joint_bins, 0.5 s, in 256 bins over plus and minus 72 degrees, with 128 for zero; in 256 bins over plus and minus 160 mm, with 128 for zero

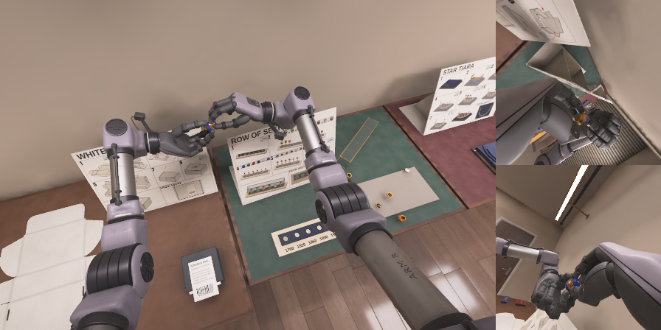R joints 50 7 48 106 -82 -71, 658 -58 377, 4 91 -40, 25 38 89, 11, tips 14 34 124, 22 61 125, 5 60 125, -12 43 56, -28 41 51. L joints 51 -5 51 72 -90 100, 660 -30 365, -3 -92 39, -3 39 92, 21, tips 15 -28 124, 22 -64 126, 5 -64 125, -11 -40 66, -27 -38 59. Torso joints 581. Base. Head -17 60. Camera 223 -20 877, 47 -15 -87, -30 -96 0

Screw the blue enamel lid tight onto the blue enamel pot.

126 128 132 127 131 133 0 129 131 127 128 127 128 128 126 127 128 128 128 128 128 128 126 128 132 127 129 127 8 129 120 126 127 134 126 128 132 127 128 128 124 128 128 125 128 128 128 128 128 128
